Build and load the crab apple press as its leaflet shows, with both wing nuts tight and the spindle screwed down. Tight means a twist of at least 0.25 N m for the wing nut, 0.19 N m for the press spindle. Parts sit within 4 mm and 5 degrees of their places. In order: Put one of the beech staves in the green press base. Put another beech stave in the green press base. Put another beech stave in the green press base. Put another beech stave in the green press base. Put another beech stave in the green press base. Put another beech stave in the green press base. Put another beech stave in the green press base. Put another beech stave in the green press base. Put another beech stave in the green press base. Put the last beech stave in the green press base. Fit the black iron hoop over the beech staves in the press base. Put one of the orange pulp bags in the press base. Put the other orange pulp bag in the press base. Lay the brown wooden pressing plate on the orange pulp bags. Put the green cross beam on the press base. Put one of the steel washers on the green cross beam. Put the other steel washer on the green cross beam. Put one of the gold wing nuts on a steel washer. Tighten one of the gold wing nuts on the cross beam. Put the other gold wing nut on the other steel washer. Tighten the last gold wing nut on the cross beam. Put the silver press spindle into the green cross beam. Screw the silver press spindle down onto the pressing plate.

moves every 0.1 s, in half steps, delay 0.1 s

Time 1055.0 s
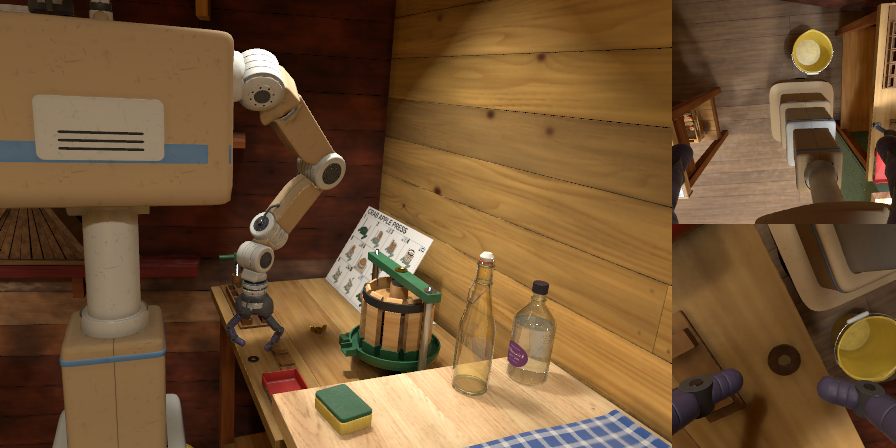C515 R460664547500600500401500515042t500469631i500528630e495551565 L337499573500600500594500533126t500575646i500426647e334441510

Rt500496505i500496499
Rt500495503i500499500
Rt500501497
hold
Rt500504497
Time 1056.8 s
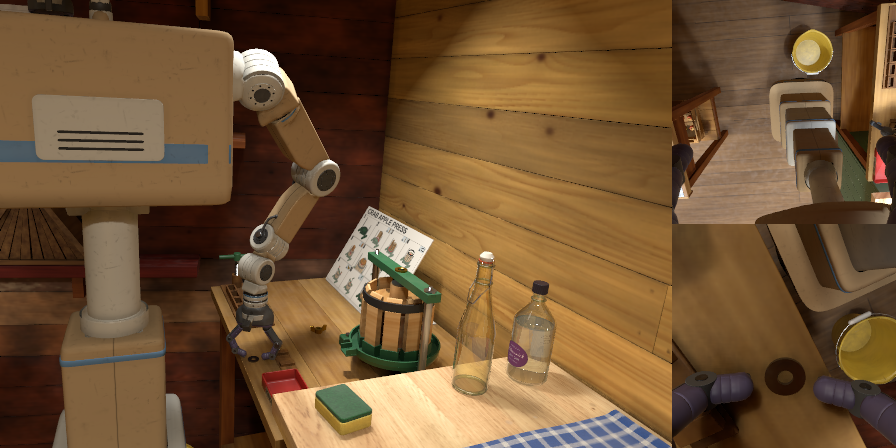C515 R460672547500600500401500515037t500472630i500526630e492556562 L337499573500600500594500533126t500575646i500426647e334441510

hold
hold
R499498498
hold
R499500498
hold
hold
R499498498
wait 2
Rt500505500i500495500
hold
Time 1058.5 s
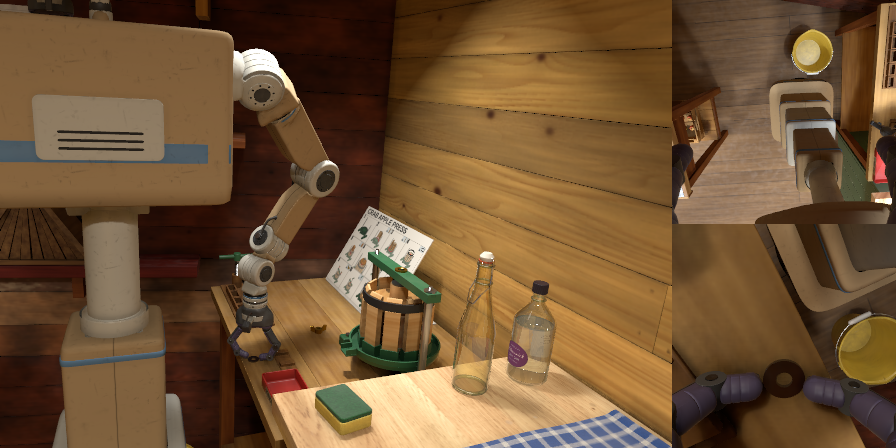C515 R460672547500600500401499515023t500479630i500518630e492556562 L337499573500600500594500533126t500575646i500426647e334441510

Rt500501500i500498500
Rt500501499i500497499
Rt500502498i500495497
hold
R499500498t500504498i500494497
hold
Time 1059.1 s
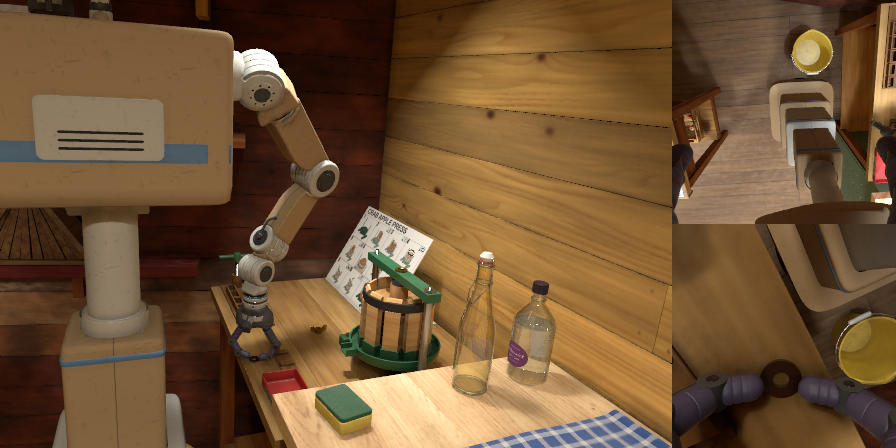C515 R460672547500600500401499515021t500479630i500517630e492556562 L337499573500600500594500533126t500575646i500426647e334441510

Ri500494498
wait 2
R499490498
R498484497
R501480497
R501480497
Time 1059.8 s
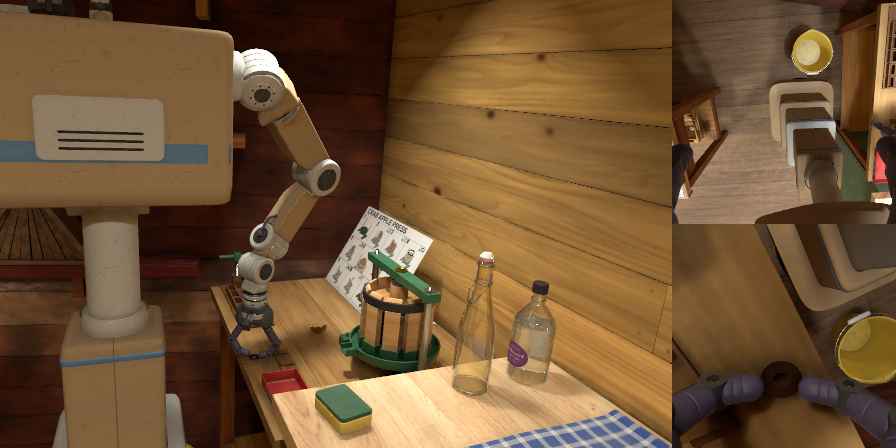C515 R460670547499600500401499515021t500479630i500517631e493555563 L337499573500600500594500533126t500575646i500426647e334441510

R501480497
R498480497
R498486497
hold
hold
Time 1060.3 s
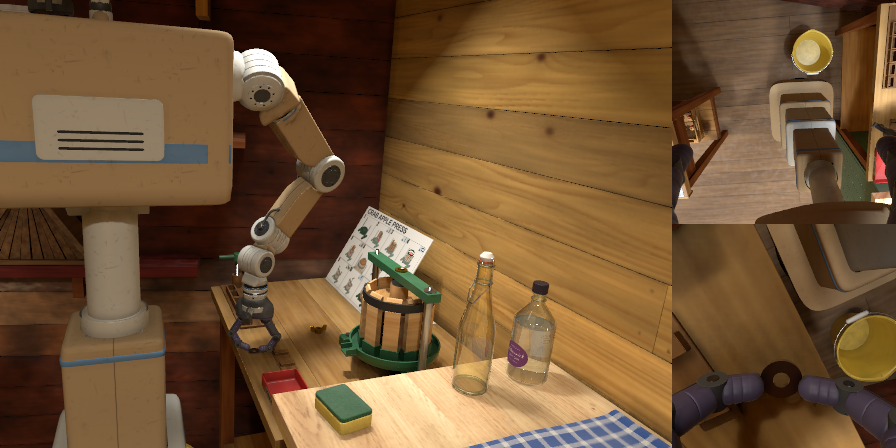C515 R460666547499600500401499515021t500479630i500517631e495553564 L337499573500600500594500533126t500575646i500426647e334441510

hold
R499478498
R502456499
R509434503
R522416507
R546414517e561428507
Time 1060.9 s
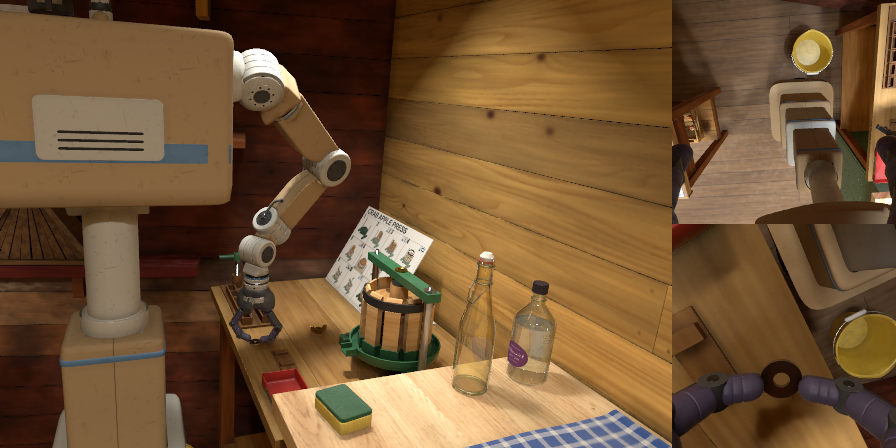C515 R462656548499600500401499515021t500479630i500517631e503544565 L337499573500600500594500533126t500575646i500426647e334441510

R567420526e570418495
R579424530e576412479
R585426531
R585428531
R585428531
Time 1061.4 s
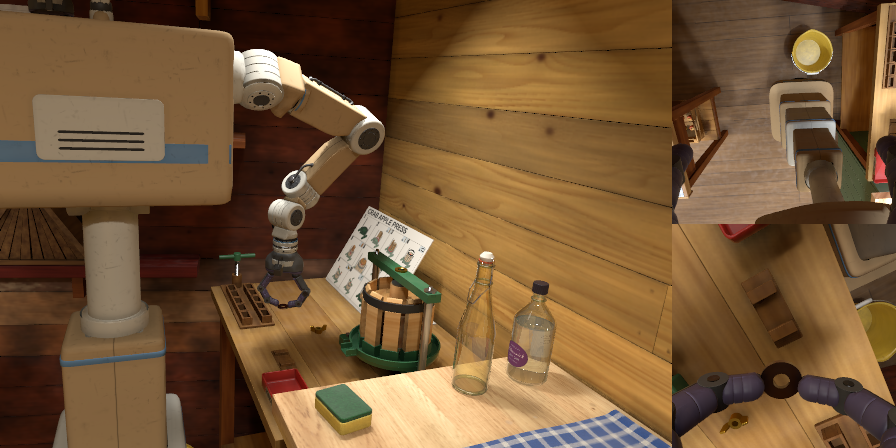C515 R481635556499600500401499515021t500479630i500517631e522521558 L337499573500600500594500533126t500575646i500426647e334441510

R587428534
R586430533
R586430533
R586428533
R586426533
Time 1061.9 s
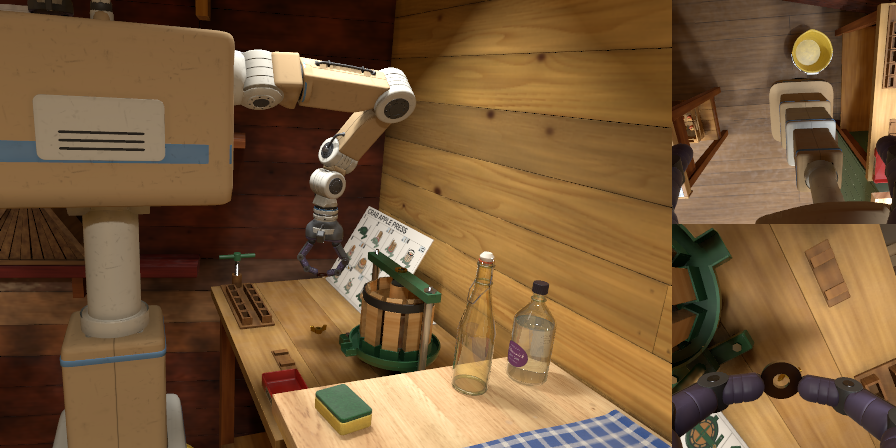C515 R504617565499600501401499515021t500479630i500517631e533503540 L337499573500600500594500533126t500575646i500426647e334441510

R586428533
R587428534e507484461
R586432533
R577460530
R569490525
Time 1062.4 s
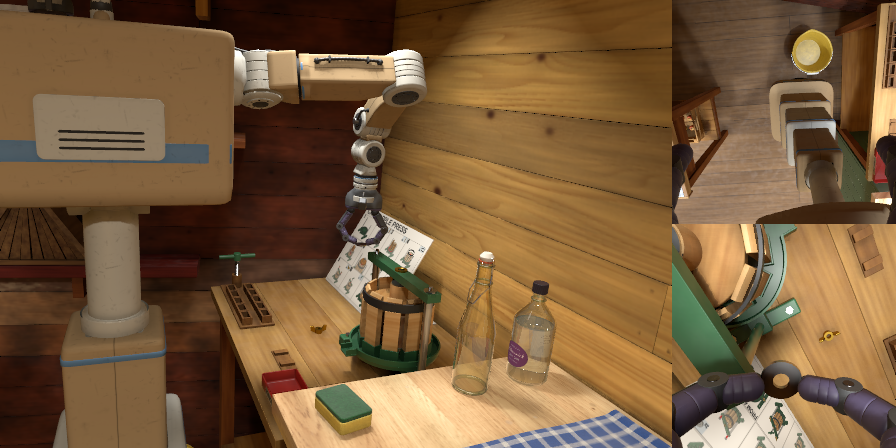C515 R527599575499600501401499515021t500479630i500517631e535498530 L337499573500600500594500533126t500575646i500426647e334441510

R540516516t500504499i500493497
R513528505
R502522499
hold
hold
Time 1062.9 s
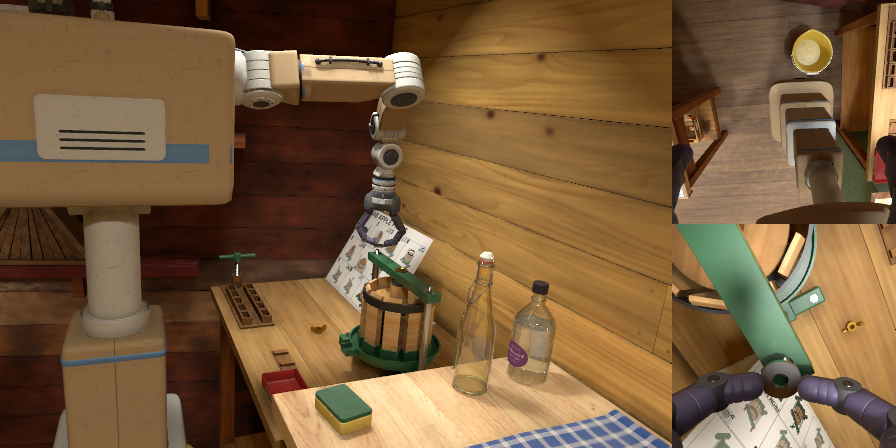C515 R535604578499600500401499515020t500479631i500516631e534500534 L337499573500600500594500533126t500575646i500426647e333441510

hold
R498498497
hold
hold
R496498498
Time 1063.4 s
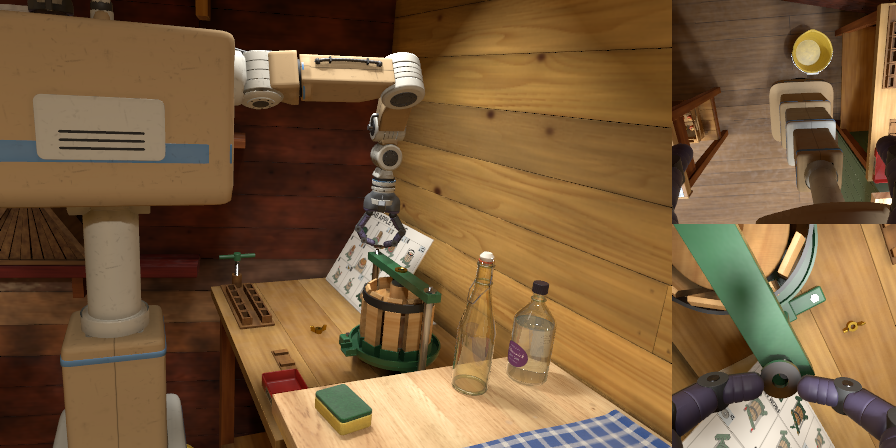C515 R535604578499600500401499515021t500479631i500516631e534500534 L337499573500600500594500533126t500575646i500426647e334441510

R493502497
R493506497
R496510498
R498512497
R498512497
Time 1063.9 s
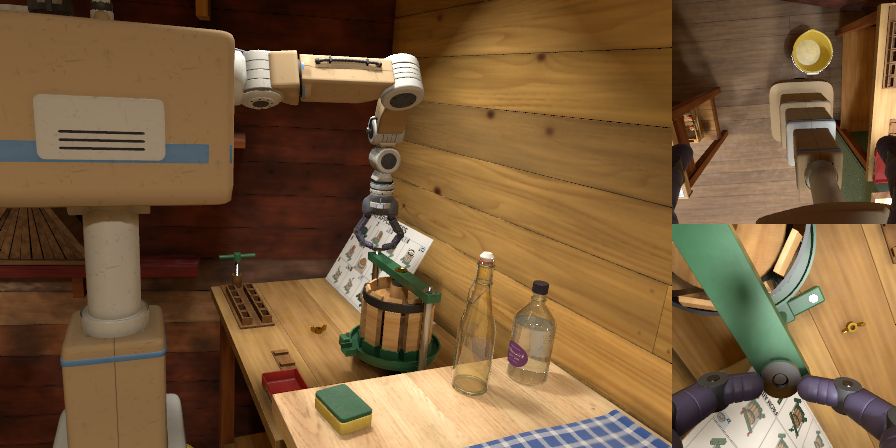C515 R534607578499600500401499515021t500479631i500516631e534501536 L337499573500600500594500533126t500575646i500426647e333441510

R498506497
R498500497
hold
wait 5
Rt500502499i500497499
Rt500501500i500499500
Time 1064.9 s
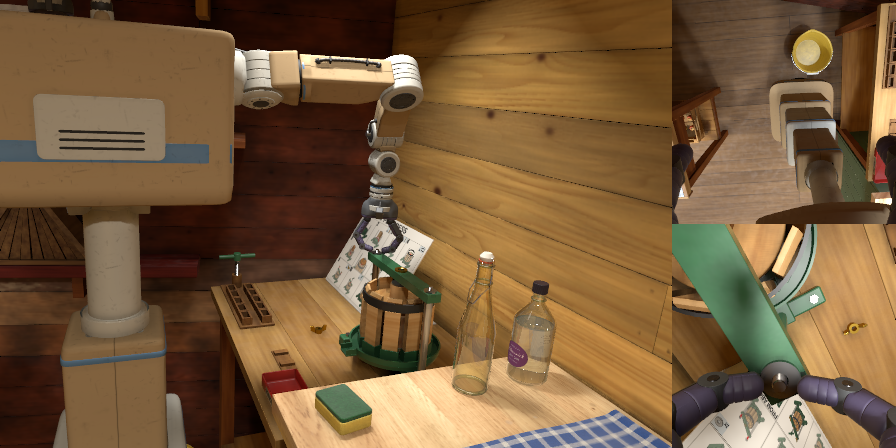C515 R534608578500600500401499515021t500479631i500516631e534501536 L337499573500600500594500533126t500575646i500426647e333441510

Rt500498500i500502500
Rt500495500i500505500
R498496497t500493500i500509500
Rt500497499
hold
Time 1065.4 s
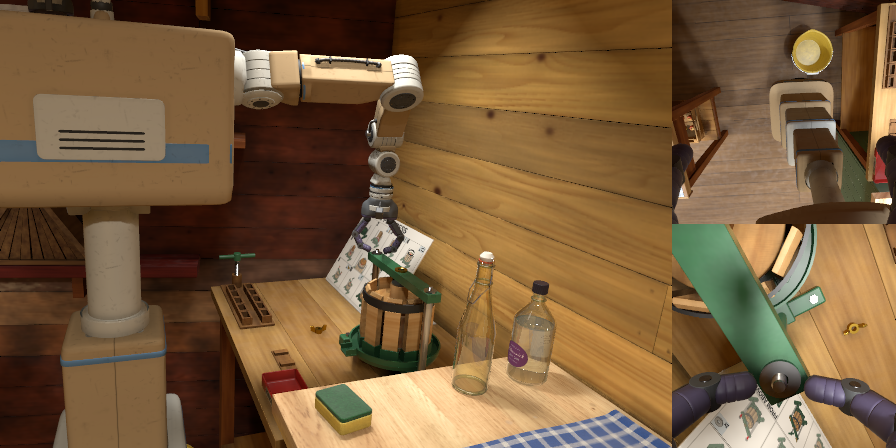C515 R533608578500600500401499515034t500473631i500523631e534501536 L337499573500600500594500533126t500575646i500426647e333441510

hold
Rt500501500
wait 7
R499486496
R499470496
R498460497
